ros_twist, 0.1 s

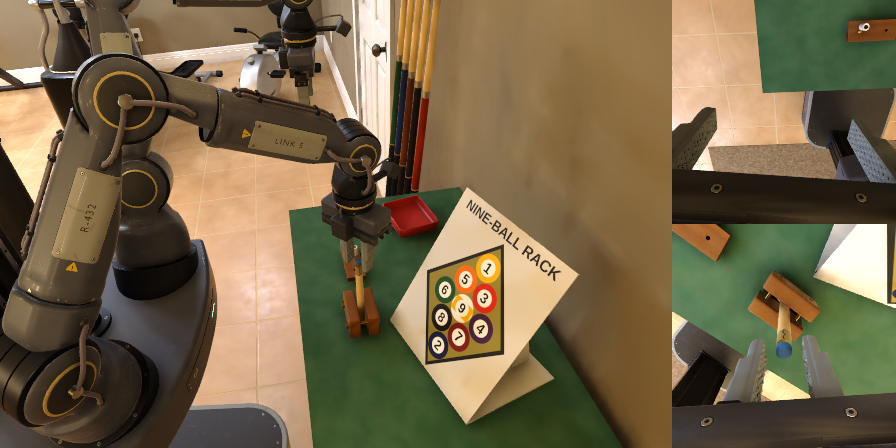R 459 67 165, 0 0 -100, 76 -65 0, 30. L 372 404 315, 0 0 -100, 0 -100 0, 110. Base. Camera 453 -548 732, -3 78 -62, 100 -1 -7

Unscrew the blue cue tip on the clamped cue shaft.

right_twist: {linear: {x: 0.000, y: 0.000, z: 0.000}, angular: {x: 0.00, y: 0.00, z: 0.00}}
right_gripper: {position: 0.000}
left_twist: {linear: {x: 0.000, y: 0.000, z: 0.000}, angular: {x: 0.00, y: 0.00, z: 0.00}}
left_gripper: {position: 0.110}
cmd_vel: {linear: {x: 0.000, y: 0.000}, angular: {z: 0.00}}
